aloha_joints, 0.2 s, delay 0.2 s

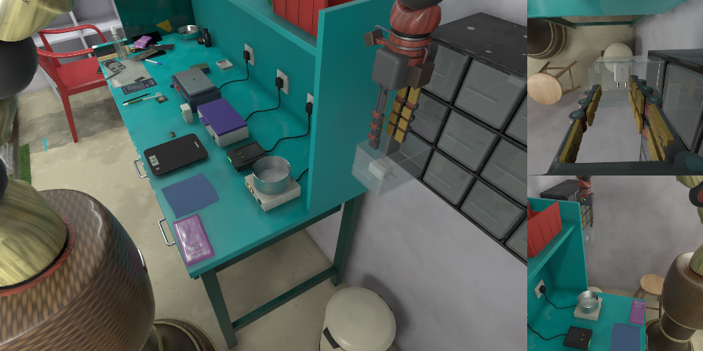R joints 14 39 3 71 0 65 75, 736 -179 433, 2 -1 -100, 100 1 2, 44. Torso joints 345. Camera 291 -527 853, 31 63 -71, 87 -48 -5
[0.250, 0.673, 0.058, 1.244, -0.001, 1.142, 1.306, 0.34, 0.345]

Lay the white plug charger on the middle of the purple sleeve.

[0.241, 0.707, 0.064, 1.221, 0.001, 1.120, 1.323, 0.34, 0.345]
